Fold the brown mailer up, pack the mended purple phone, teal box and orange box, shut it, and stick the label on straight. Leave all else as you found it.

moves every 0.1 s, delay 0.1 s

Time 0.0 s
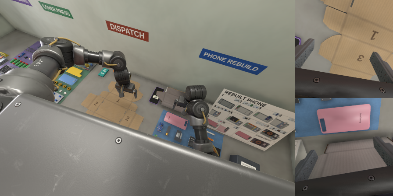C561 R557670319500600500405500532110e562640246 L467675351500600500405500532110e412580345 E518562

hold
L500499497500507500500
L500498492501517499495
L500497486502530498500
L499497480502541497492
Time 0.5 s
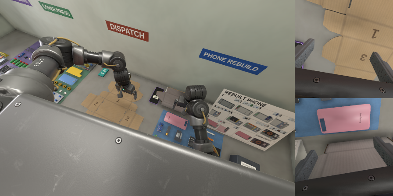C561 R557670319500600500405500532110e562640246 L467675349501600501411500545105e412579345 E518562

L499496476502549497500
L499495475502552497496e489494498
L500495474502552496500e490493498
L500495474501552496497
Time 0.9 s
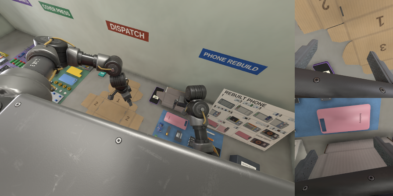C561 R557670319500600500405500532110e562640246 L466673340506600502455501589098e408578344 E518562

L500496474500552496500
L499495474500552496497
L499496473499552496500
L499495473498552496496e498496501
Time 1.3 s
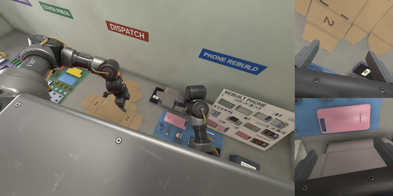C561 R557671319500600500405500532110e562640246 L466672330511599497522501598092e404577343 E518562

L499495473498552496500e503495503
L498495474497552497497e507495505
L498496473497552497500e512497506
L497495473496552498497
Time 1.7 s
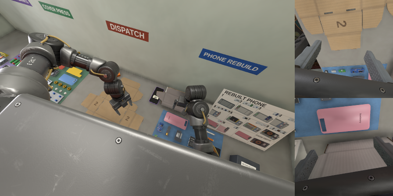C561 R557671319500600500405500532110e562640246 L465670320509599486579501561085e405575344 E518562

L497495473496552498500
L496495473496552499500
L496496476496547500500
L497497481497538500500
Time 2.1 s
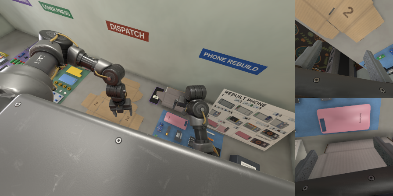C561 R557670319500600500405500532110e562640246 L464668310499598478600500498082e413575347 E518562

L498498488498525500500
L499499495499512500497
L499499499499503500497
L500500500500500500497
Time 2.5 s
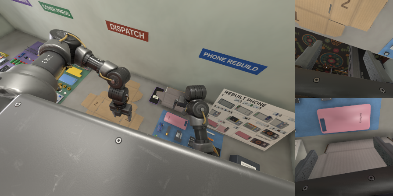C561 R557670319500600500405500532110e562640246 L463667306492597477595500468082e420576349 E518562

L500500500
L500500500500500500500
hold
hold
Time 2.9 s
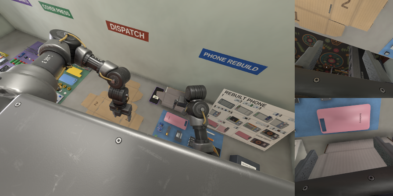C561 R557670319500600500405500532110e562640246 L463667306492597477595500468079e420576349 E518562

hold
R492496495503500499500
R484493490507500498500
R474488485511500496500
R468485482514500496500
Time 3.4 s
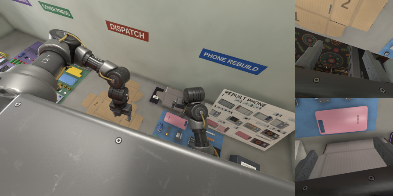C561 R553669317502600505405500532110e562641243 L463667306492597477595500468079e420576348 E518562

R464484479515500495500
R463484479515500496500
R463483479515500496500
R464483480514500496500
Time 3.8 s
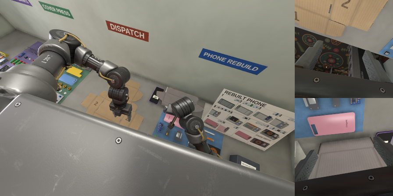C561 R540663310509597525405500532110e570642236 L463667306492597477595500468079e420576349 E518562

R469486482512500496500
R476489486510500497500
R486494492
hold
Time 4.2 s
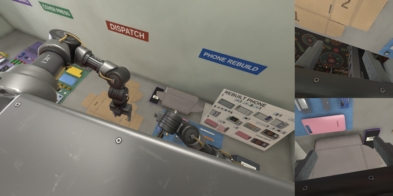C561 R529658303514591540405500532110e579640241 L463667306492597477595500468079e420576349 E518562

hold
hold
hold
R500499500 B500500498
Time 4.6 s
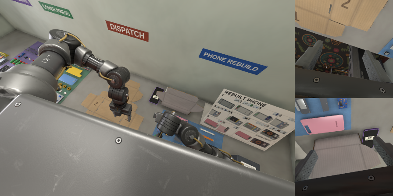C561 R528657303513591540405500532110e579640242 L463667306492597477595500468079e420576349 E518562

B499500493
B499500485
B498500477
B498500469
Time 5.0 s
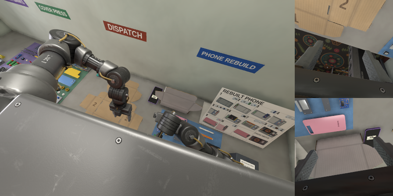C561 R528657303513591540405500532110e579640243 L463667306492597477595500468079e419576348 E518562

L502500500 B497500461
R501500500 B497500454
R501500500 B496500447
B496500442
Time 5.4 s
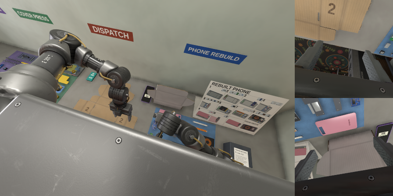C561 R528657303513591540405500532110e579640243 L464667306492597477595500468079e418576347 E518562

R501500499 B495500435
B494500430
B494500425
B494500420
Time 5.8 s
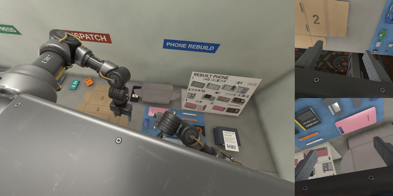C561 R528657303513591540405500532110e579640244 L463667306492597477595500468079e417576347 E518562

B494500416
L501500500 B493501414
B493501413
B493501411
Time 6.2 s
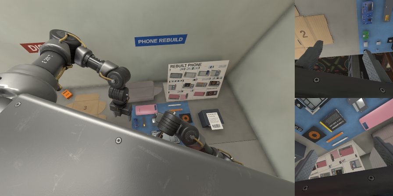C561 R528657303513591540405500532110e579640244 L464667306492597477595500468079e416576346 E518562

B493501411
B493501412
B494501413
B494501414
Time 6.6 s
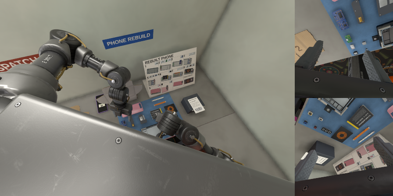C561 R528657303513591540405500532110e579640245 L464667306492597477595500468079e416576346 E518562

B494501417
B494501420
B494501425
B494501429
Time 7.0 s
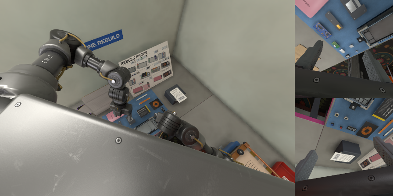C561 R528657303513591540405500532110e579640244 L464667306492597477595500468079e417576347 E518562

B495500434
B496500440
B496500445
B496500452
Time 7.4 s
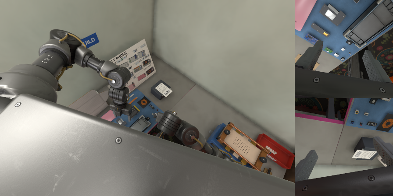C561 R528657303513591540405500532110e579640244 L464667306492597477595500468079e418576347 E518562

L499499500 B497500459
B498500468
R499500500 B498500475
B499500483
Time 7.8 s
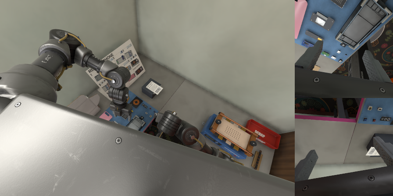C561 R528657303513591540405500532110e579640243 L463667306492597477595500468079e419576348 E518562

L499500499 B499500491
R499500500 L499500499 B497500497
B489500500
B479500501
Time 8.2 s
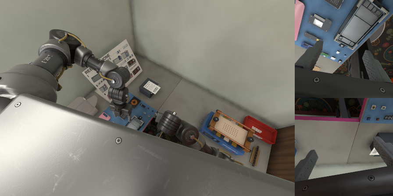C561 R528657302513591540405500532110e579640242 L463667306492597477595500468079e420576348 E518562

B467500501
R499498496501500500500 B458500501
R499498496 B449500501
B441500501
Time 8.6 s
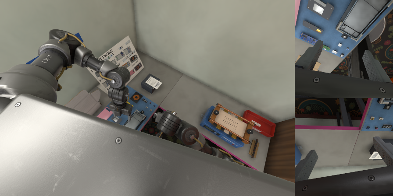C561 R528657303513591540405500532110e580640244 L463667306492597477595500468079e421576351 E518561

B434500500
B432500500
B429500500
B429500500
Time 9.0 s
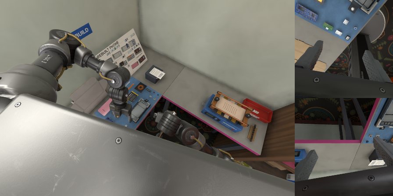C561 R528657303513591540405500532110e580640245 L463667306492597477595500468079e421576352 E518562

B429500500
B432500500
B437500500
B444500499
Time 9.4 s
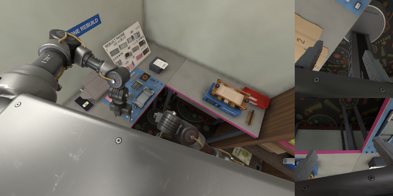C561 R528657303513591540405500532110e580640245 L463667306492597477595500468079e421576352 E518562

B453500499
L501501503 B462500500
B472500500
B484500500
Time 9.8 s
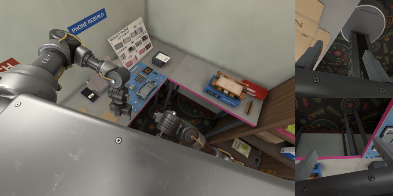C561 R528657303513590540405500532110e580640244 L463667306492597477595500468079e421576351 E518562

B493500501
B499500505
B501500512
B501500521
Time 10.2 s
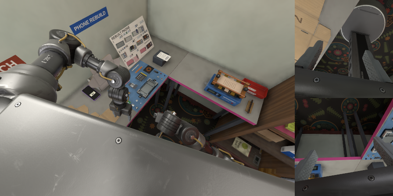C561 R528657303513591540405500532110e579640241 L463667306492597477595500468079e420576349 E518562

B500500529
R498499499 B500500538
B500500545
L499500500 B500500552
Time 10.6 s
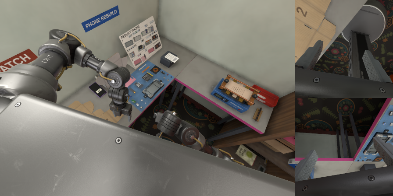C561 R528657303513591540405500532110e580640241 L463667306492597477595500468079e422576350 E518562

B500500558
B500500564
R499500499 B500500570
L499500499 B500500575
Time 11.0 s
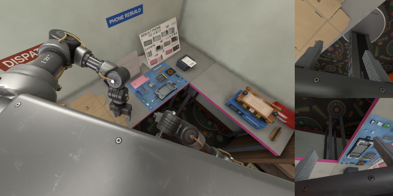C561 R528657303513591540405500532110e579640240 L463667306492597477595500468079e423576350 E518562

R499500499500499500500 B500500579
B500500583
R500500500 L500500499500499500500 B500500585
B500500587
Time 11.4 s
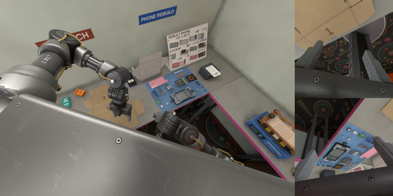C561 R528657303513591540405500531110e580640239 L463667306492597477595500468079e423576351 E518562

B500500588
B500500589
B500500587
B500500586
